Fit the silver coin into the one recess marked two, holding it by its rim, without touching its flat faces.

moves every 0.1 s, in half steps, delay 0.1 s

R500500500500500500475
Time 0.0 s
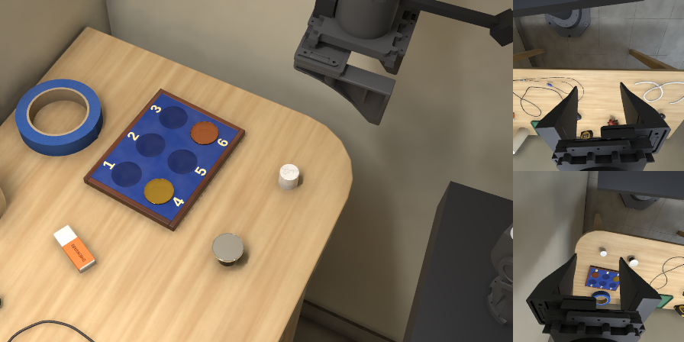C557 R542652373500600500465500406075 L471652206499600499465499406075

R491504495
R480512487501498503500
R459522474504496506500
R439532462503496511500
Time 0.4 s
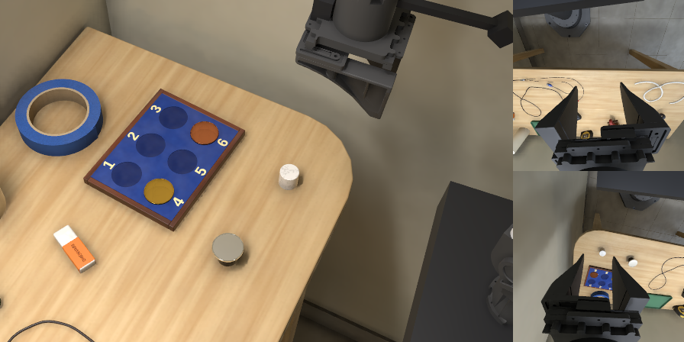C557 R540653371500600500467500406050 L471652206499600499465499406075

R416542452508496515500
R399552448508498520500
R387562444510498523500
R380568445510498525500
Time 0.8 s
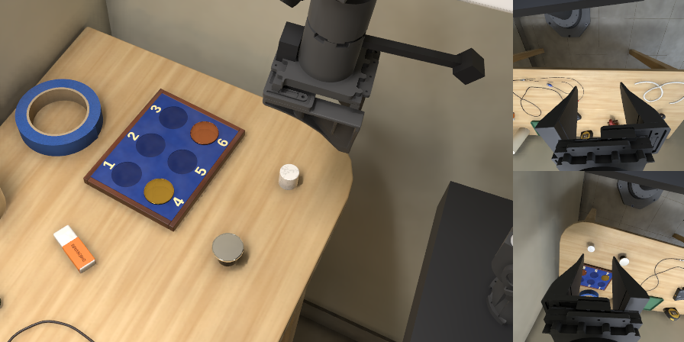C557 R529660362495600502473500404050 L471652206499600499465499406075

R377574446510500528500
R374578448510500528500
R374582451510500528500
R377588455510502525500
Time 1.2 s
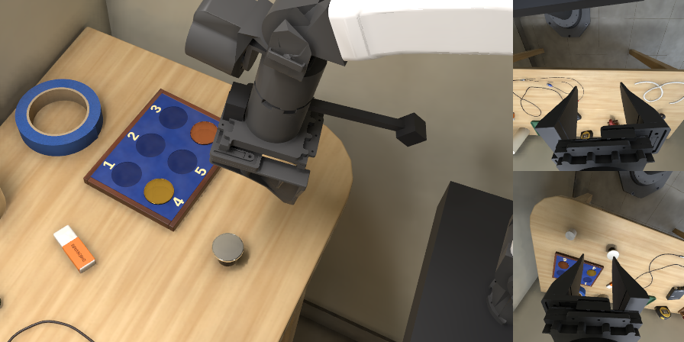C557 R514671353487599504478501402050 L471652206499600499465499406075

R392584465
R415574477507506517500
R440556489
R463542497
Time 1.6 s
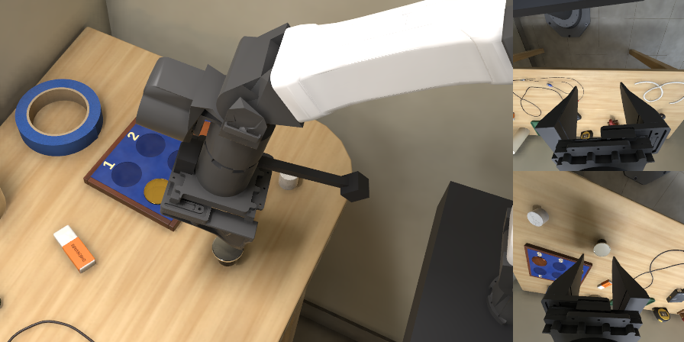C557 R502683347481598506478502402050 L471652206499600499465499406075

R477526502
R485516503
hold
hold
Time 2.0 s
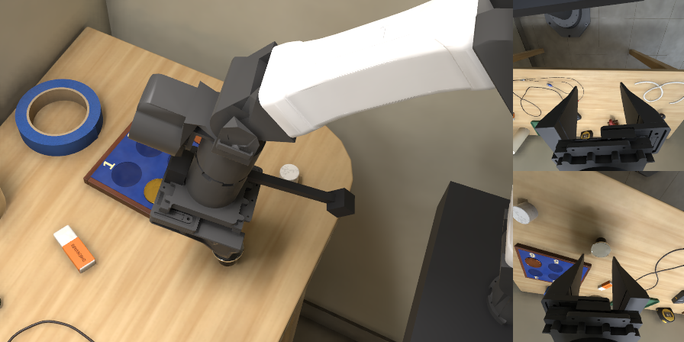C557 R500686347479597507477502403050 L471652206499600499465499406075

hold
hold
R497504501
R498512499500500500500
R497522496
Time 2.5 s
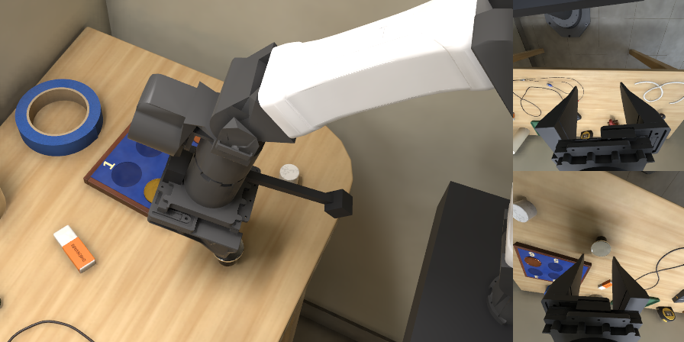C557 R499686347478597507477502403050 L471652206499600499465499406075

R497526496
R497524496
R494516499501500503500
hold
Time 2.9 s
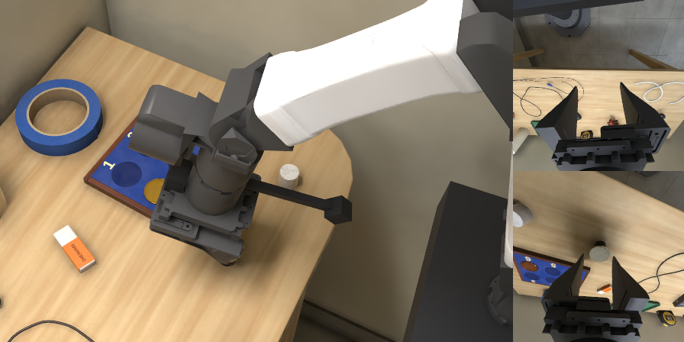C557 R500690346479598507477502403050 L471652206499600499465499406075

hold
hold
hold
hold
R499508497
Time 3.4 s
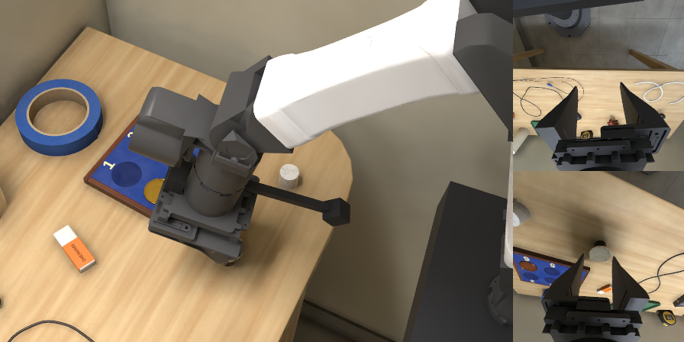C557 R499690346478597507478502403050 L471652206499600499465499406075

R497512496502498501500
R497512496
hold
hold
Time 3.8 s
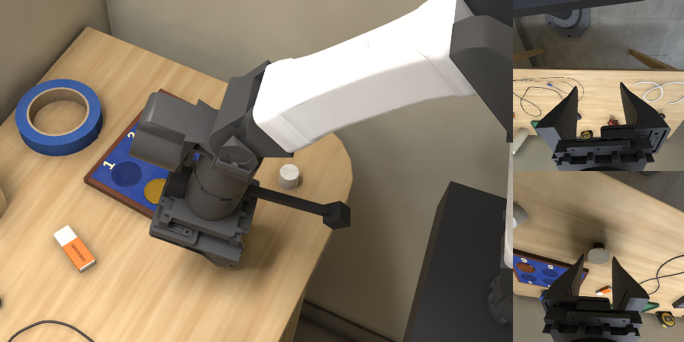C557 R499691346478597507478502402050 L471652206499600499465499406075

hold
hold
R499504502
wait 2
R497502501500500500497
R498500499
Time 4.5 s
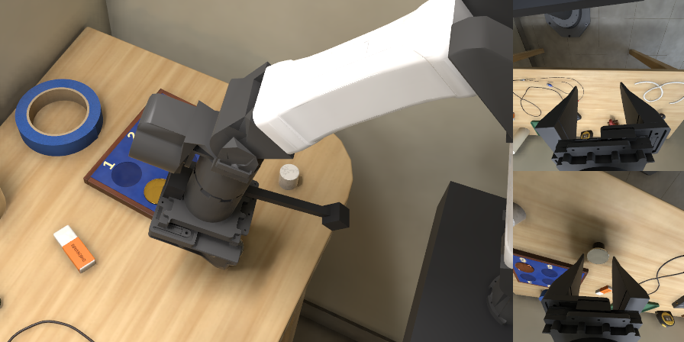C557 R499691346478597507478502402049 L471652206499600499465499406075

R498500499500500500497
hold
R498500499500500500497
hold
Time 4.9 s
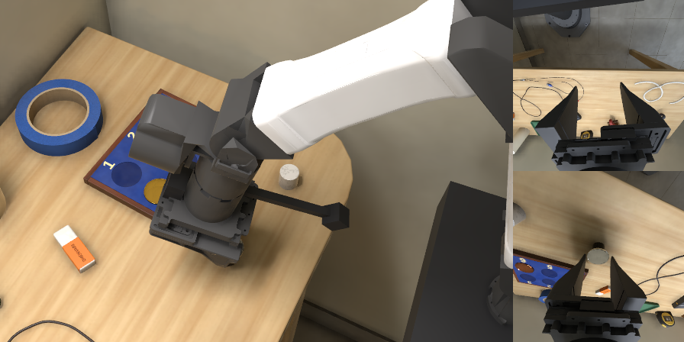C557 R499691346478597507478502402041 L471652206499600499465499406075

R498500499500500500497
hold
R498500499500500500497
hold
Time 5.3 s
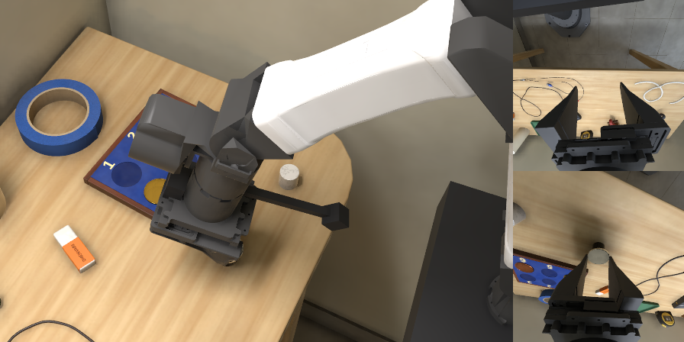C557 R499691346478597507478502402037 L471652206499600499465499406075

hold
R492486507501504503500
R484474519503508508500
R464466540504512513500
R446464562506518519500
